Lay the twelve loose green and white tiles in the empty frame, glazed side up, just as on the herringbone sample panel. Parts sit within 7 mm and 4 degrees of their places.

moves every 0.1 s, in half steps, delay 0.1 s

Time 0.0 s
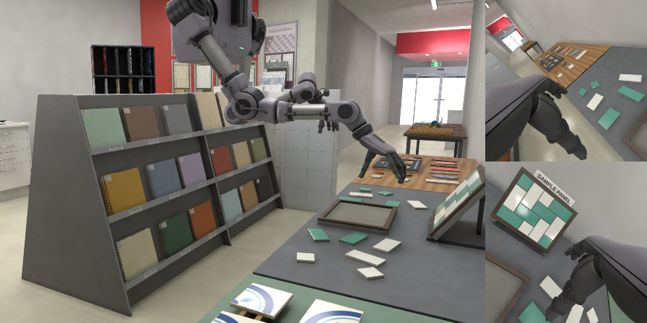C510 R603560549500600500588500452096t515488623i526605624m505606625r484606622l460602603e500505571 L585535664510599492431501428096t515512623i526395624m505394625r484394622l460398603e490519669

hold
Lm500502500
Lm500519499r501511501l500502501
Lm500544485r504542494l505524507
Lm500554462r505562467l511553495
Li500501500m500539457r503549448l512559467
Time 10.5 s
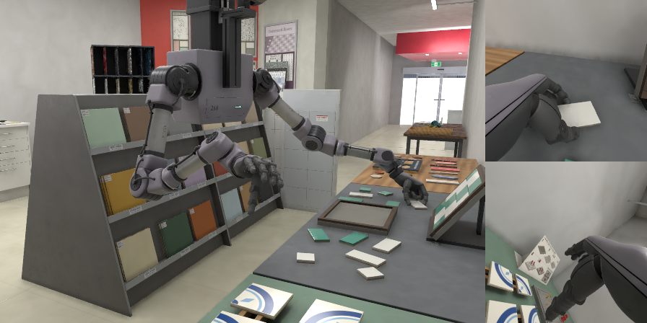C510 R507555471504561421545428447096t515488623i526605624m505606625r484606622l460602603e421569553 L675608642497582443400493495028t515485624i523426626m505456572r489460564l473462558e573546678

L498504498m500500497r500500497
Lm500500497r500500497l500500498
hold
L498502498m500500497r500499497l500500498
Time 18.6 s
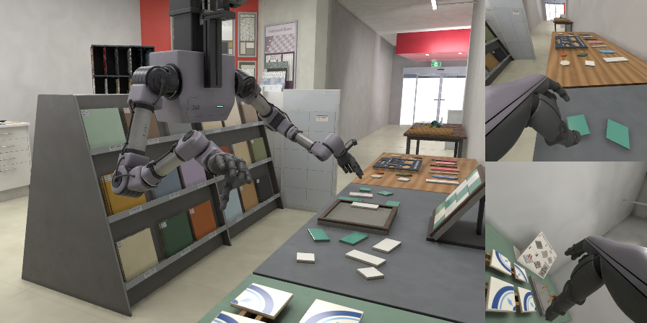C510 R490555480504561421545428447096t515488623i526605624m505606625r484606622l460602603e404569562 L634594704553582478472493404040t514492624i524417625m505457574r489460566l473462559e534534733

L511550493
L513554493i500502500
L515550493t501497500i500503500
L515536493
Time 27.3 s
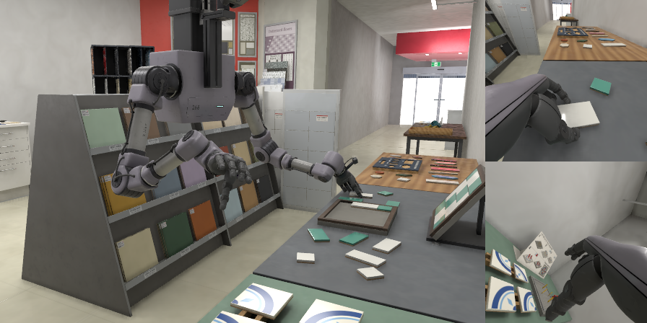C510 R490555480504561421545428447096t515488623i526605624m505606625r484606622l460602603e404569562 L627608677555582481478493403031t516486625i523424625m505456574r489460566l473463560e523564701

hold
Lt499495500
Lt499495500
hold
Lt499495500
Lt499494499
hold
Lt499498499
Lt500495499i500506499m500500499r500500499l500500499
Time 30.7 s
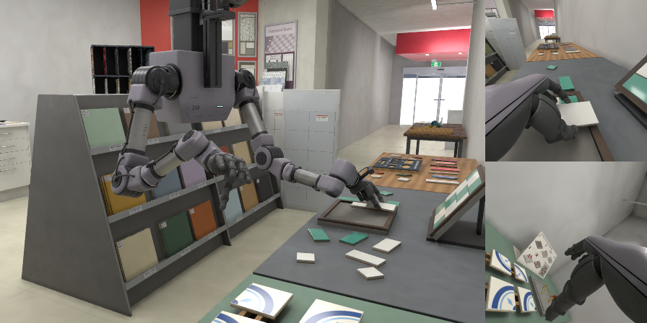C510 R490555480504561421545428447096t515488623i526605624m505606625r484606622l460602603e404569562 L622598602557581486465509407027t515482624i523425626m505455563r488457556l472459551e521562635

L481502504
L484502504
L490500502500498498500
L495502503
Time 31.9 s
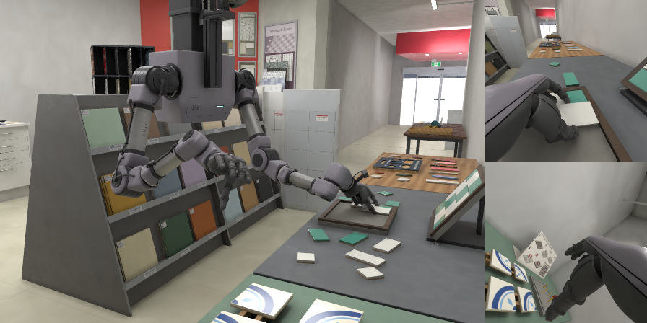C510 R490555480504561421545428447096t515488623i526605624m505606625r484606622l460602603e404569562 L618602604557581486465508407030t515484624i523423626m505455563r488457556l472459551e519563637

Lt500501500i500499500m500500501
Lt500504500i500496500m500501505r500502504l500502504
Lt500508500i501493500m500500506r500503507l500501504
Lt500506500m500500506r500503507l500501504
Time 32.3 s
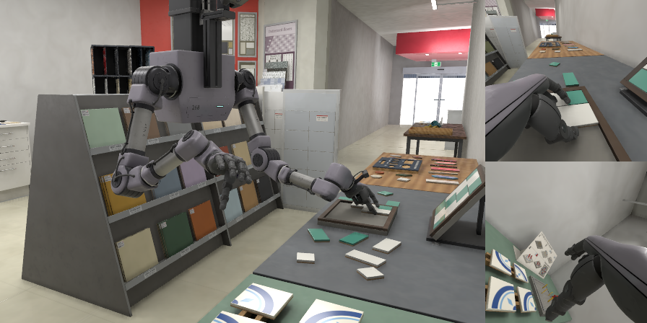C510 R490555480504561421545428447096t515488623i526605624m505606625r484606622l460602603e404569562 L618602604557581486465508407033t515486624i523421626m505456566r488458558l472461553e519563637

Lm500500506r500501505l500501504
L500498500m500501505r500500503l500501504
L500488502r500500502l500501503
L502478508500502502500
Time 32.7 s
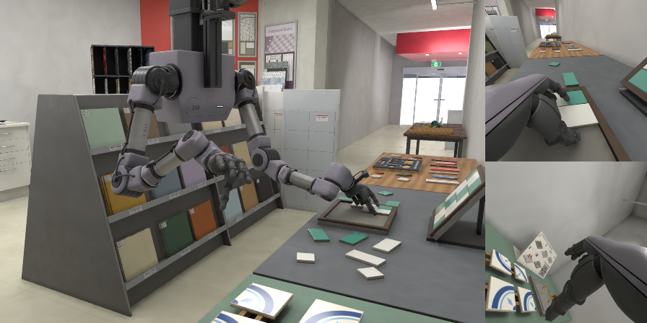C510 R490555480504561421545428447096t515488623i526605624m505606625r484606622l460602603e404569562 L619602604557581486465508407040t515491624i524416626m505456573r489460565l473462558e518563637

L509468523500504502500r500500501
L518464541498506502500l500500501
L527472566496512501500
L536484584496516501500
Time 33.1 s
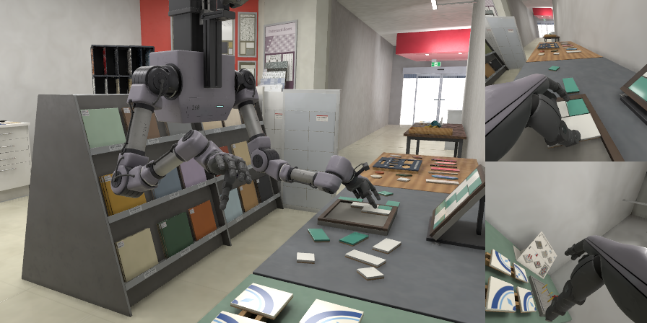C510 R490555480504561421545428447096t515488623i526605624m505606625r484606622l460602603e404569562 L621595610556581483462507408040t515491624i524416626m505457574r489460566l473462559e519566644

L540494604497518503500
L546498613497520503500
L549498618495522503500
L547498616495520503500
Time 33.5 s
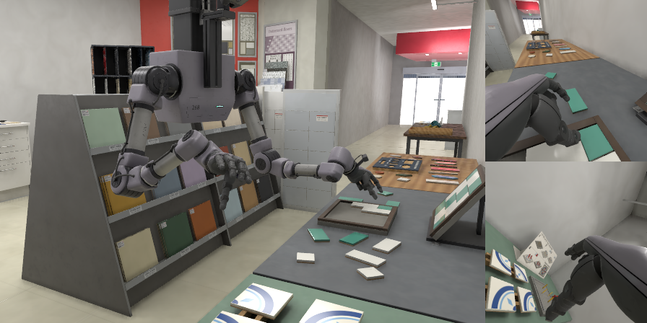C510 R490555480504561421545428447096t515488623i526605624m505606625r484606622l460602603e404569562 L630594632551582472448503414040t515491624i524416626m505457574r489460566l473462560e525569670

L547500616497520503500
L549500618497522505500
L549500616497522505500
L549498614495520505500
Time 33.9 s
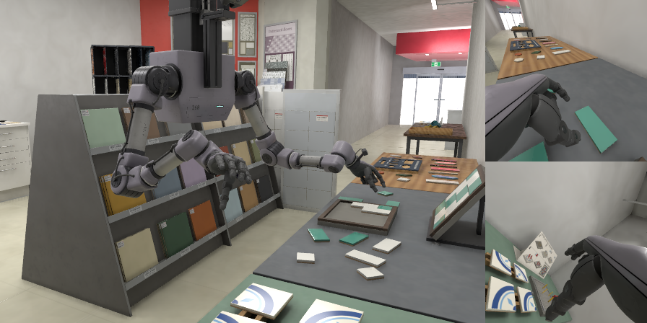C510 R490555480504561421545428447096t515488623i526605624m505606625r484606622l460602603e403569562 L640594657543582462435499424040t515491624i524416626m505457574r489460566l473462560e533560701

L546500613495520505500
L545502609497520505500
L541508597497516505500
L532514577498512502500
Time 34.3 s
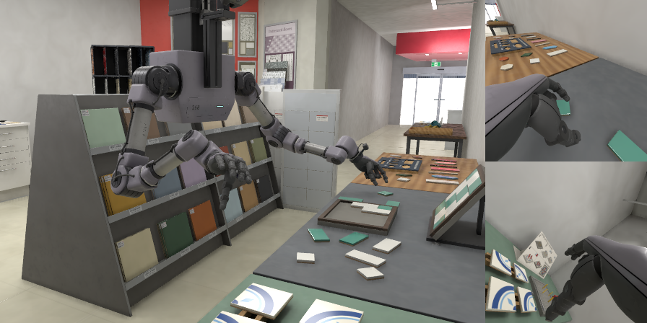C510 R490555480504561421545428447096t515488623i526605624m505606625r484606622l460602603e404569562 L650594681534582454424494435040t515491624i524416626m505457574r489460566l473462560e540543719

L520516553498508500500
L511514530500506500500
L506508515
hold
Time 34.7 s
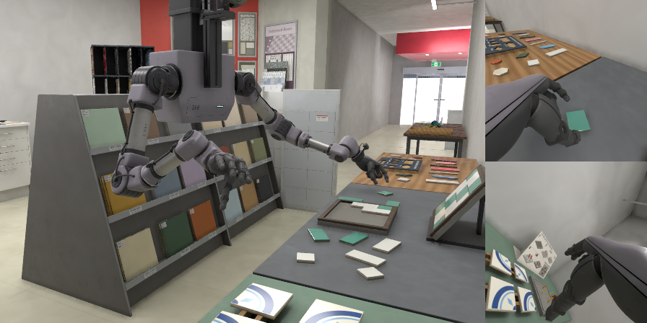C510 R490555480504561421545428447096t515488623i526605624m505606625r484606622l460602603e404569562 L654597691530582451420493440040t515491624i524416626m505457574r489460566l473462560e541541721

hold
hold
L506524488
L512546479498498502500i500501500
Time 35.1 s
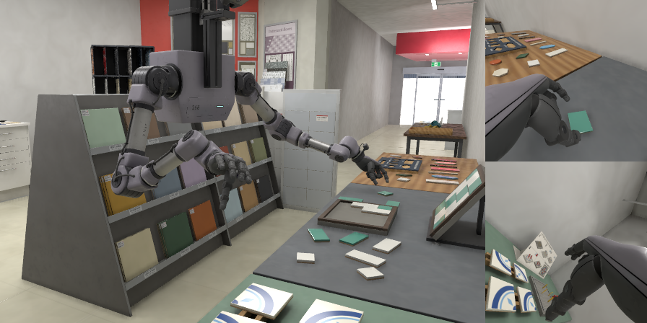C510 R490555480504561421545428447096t515488623i526605624m505606625r484606622l460602603e404569562 L655599691530582451420493440040t515491624i524416626m505457574r489460566l473462560e541543719

L511550475t500501500i500500499
L510538481500500500500t501496500i500504500r500500499l500500499
L506526490t501500500i500501500r500499500l500501500
L505516493t500497500i500504500r500500501
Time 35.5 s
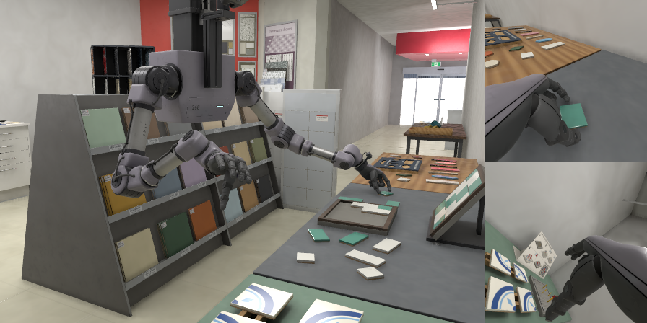C510 R490555480504561421545428447096t515488623i526605624m505606625r484606622l460602603e404569562 L657607686529582451421492440037t515489624i524418626m505457574r489460566l473462559e543549708

Lt500497500i500505500r500500501
L502504498
Lt500497500i500505500l500499500
Lt500497500i500505500
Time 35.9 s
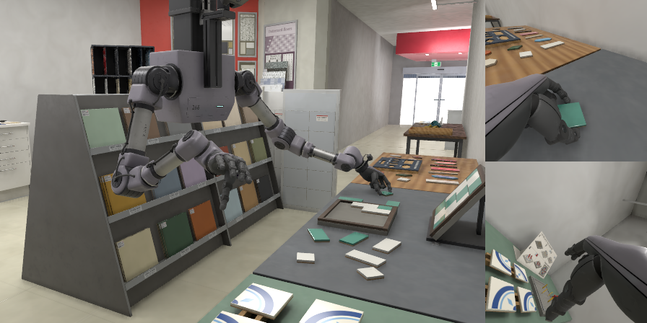C510 R490555480504561421545428447096t515488623i526605624m505606625r484606622l460602603e404569562 L658608686530582451421493440032t515487624i523422626m505457574r489460567l473463560e543550706

Lt500497500i500505500
Lt500496500i500505500
Lt500499500i500502500
Lt500494499i500507499m500500499r500500498l500500499
L496502499t500489499i499511498m500500497r500500497l500500497
L493492497t500487498i499513497r500500497
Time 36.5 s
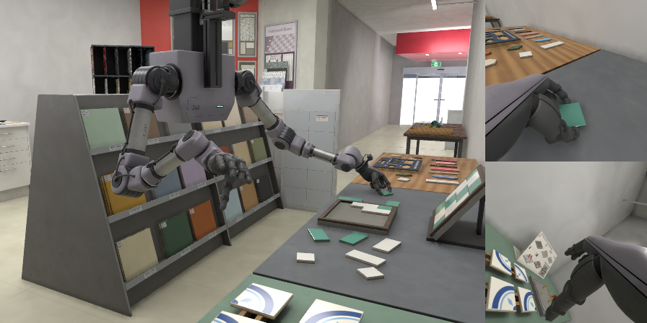C510 R490555480504561421545428447096t515488623i526605624m505606625r484606622l460602603e404569562 L658608686530582451421493440029t515484624i523425626m505457573r489460565l473462559e543550706

L490476494500502502500t501487498i499514497m500500497r500500497l500500498
L483454479500508500500t502487498i499514497m500500497r500500497l500500498
L471442462498512500500m500500497r500500497l500500498
L453448439498518502500m500500497r500500497l500500498
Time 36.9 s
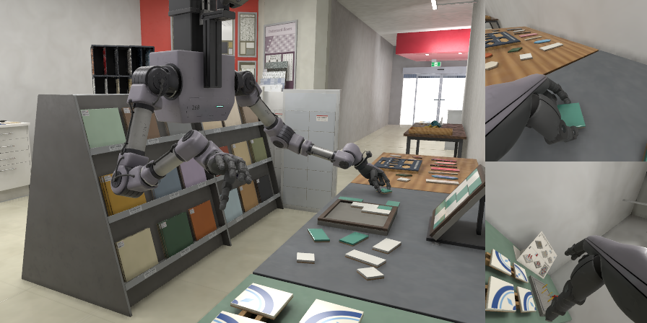C510 R490555480504561421545428447096t515488623i526605624m505606625r484606622l460602603e404569562 L654601682528582450419493442027t514484624i523426625m505456569r489460561l473462556e541546715

L439460422499524504500
L430476409497528505500m500500497r500499497l500499498
L425490404497528505500
L425500404497528507500t503487498m500500497r500499498l500499498
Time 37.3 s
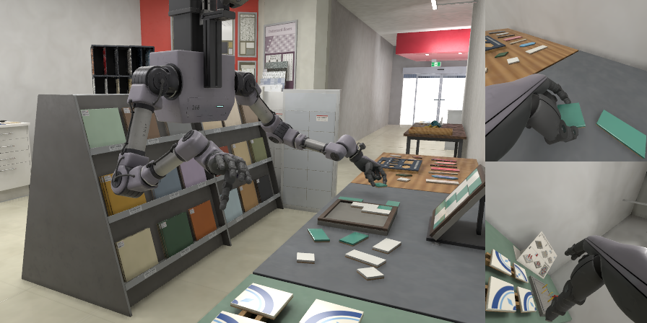C510 R490555480504561421545428447096t515488623i526605624m505606625r484606622l460602603e404569562 L640594665517582445410490457027t514484624i523426625m505456566r488459558l473461553e537545720

L424500402497530507500
L424500402499530504500m500499498r500499499l500499498
L424500402499530504500
L424500402499530504500
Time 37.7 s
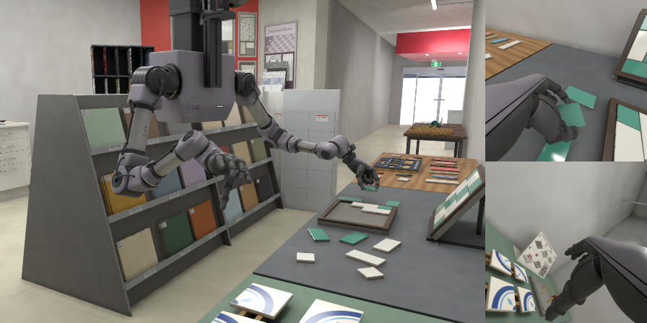C510 R490555480504561421545428447096t515488623i526605624m505606625r484606622l460602603e404569562 L623594644502582443404487477028t515484624i523426625m505456563r488458556l472460551e530554714

L426498402499530504500
L427498404499530506500
L429500403499528506500
L428500401499528506500
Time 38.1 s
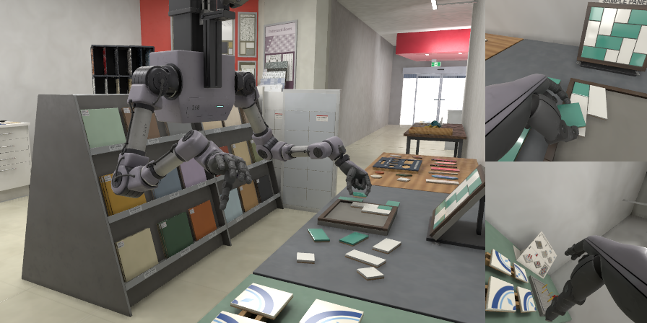C510 R490555480504561421545428447096t515488623i526605624m505606625r484606622l460602603e404569563 L606594623487582444401483499028t515484624i523426625m505455563r488458556l472460551e523565698

L426500402501528504500
L424498402501530504500
L427500404501528506500
L435500414501526504500
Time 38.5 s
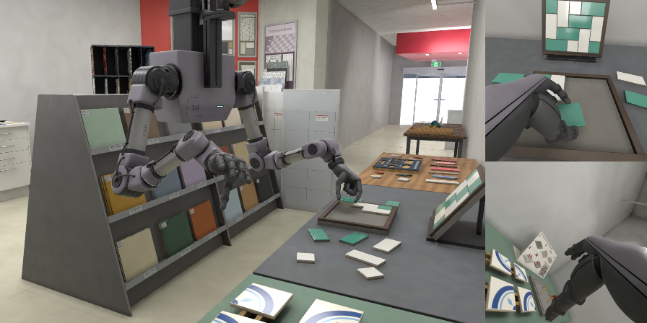C510 R490555480504561421545428447096t515488623i526605624m505606625r484606622l460602603e404569563 L590594602473581449404480519028t515484624i523426625m505455563r488458556l472460551e513572675

L443500423501522504500
L458508444501516504500
L471514464500512502500
L486518483
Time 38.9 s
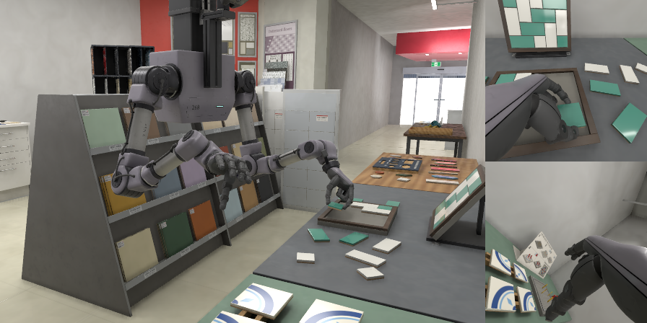C510 R490555480504561421545428447096t515488623i526605624m505606625r484606622l460602603e404569562 L578595587464581454408477533028t515484624i523426625m505455563r488458556l472460551e507573660

L497516495
hold
L500502502
hold
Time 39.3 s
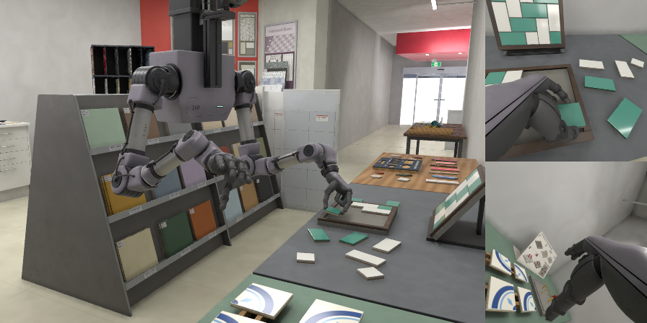C510 R490555480504561421545428447096t515488623i526605624m505606625r484606622l460602603e404569562 L577598586463581455409477534028t515484624i523426625m505455563r488458556l472460551e506573660

hold
L500506502500498502500
L501514504
L500518502
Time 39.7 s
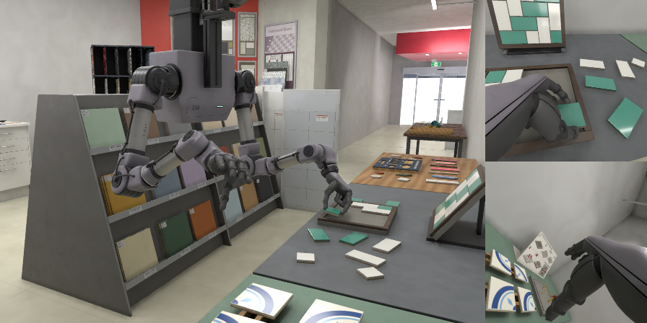C510 R490555480504561421545428447096t515488623i526605624m505606625r484606622l460602603e404569562 L577599586463581455409476533028t515484624i523426625m505455563r488458556l472460551e506573660

L500516500
L498514498
L496512499t502490499i499511498r500499500
L496508501t501497500i500504500r500499500
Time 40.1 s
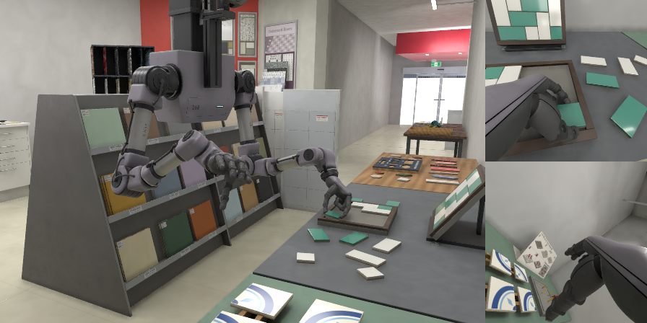C510 R490555480504561421545428447096t515488623i526605624m505606625r484606622l460602603e404569562 L577602586462581455409476533028t515484624i523426625m505455563r488458556l472460551e505573660

L498504500t500501500i500499500r500501500
Lr500501500
Li500498500
Lt500500499
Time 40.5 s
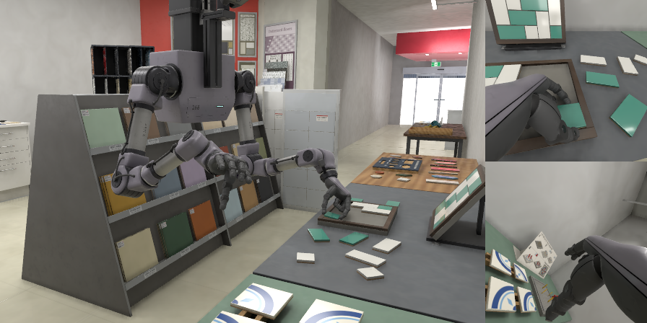C510 R490555480504561421545428447096t515488623i526605624m505606625r484606622l460602603e404569562 L577603586463581454409477533031t515486624i523425625m505455563r488458556l472460551e505573661

L498502500502500502500t500502500i500496500
Lt500506500i501490500m500501503r500501503l500501502
Li501488500m500501507r500501505l500502505
L500502500t500503500i501487500m500502507r500501505l500502506
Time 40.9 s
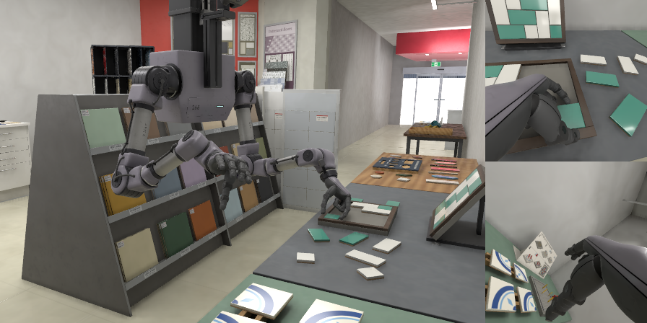C510 R490555480504561421545428447096t515488623i526605624m505606625r484606622l460602603e404569562 L576602586462581455409476533037t515491624i523421625m505457566r488459559l473461553e505573660

Li501489500m500500506r500501506l500501505
L502494500i501490500m500500505r500501505l500500504
L503484503500498500500
L515470513i500499500
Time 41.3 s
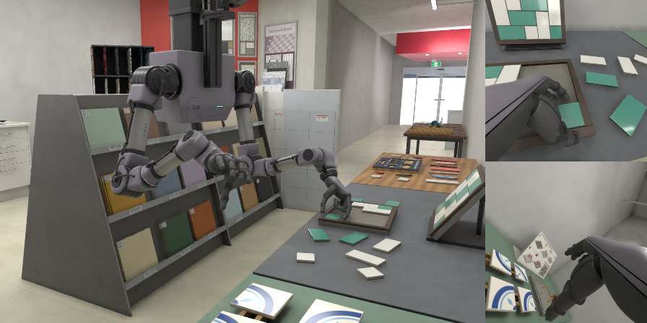C510 R490555480504561421545428447096t515488623i526605624m505606625r484606622l460602603e404569562 L577601586463581455409477533043t515492624i524410625m505457573r489460565l473462559e505573660

L530460524500500498500i499505500r500500501
L554466539i499506500
L572480555499500496500
L585492567497500495500
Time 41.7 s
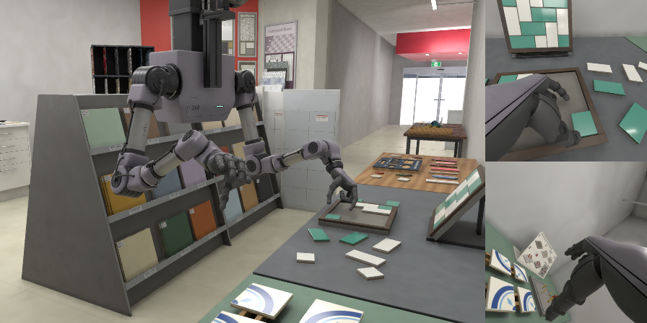C510 R490555480504561421545428447096t515488623i526605624m505606625r484606622l460602603e404569562 L588594594465582454408478533040t515492624i524415625m505457574r489460566l473462559e517571670

L591498574497500495500
L596500579497500495500
L598500578497500495500
L598500578497500495500
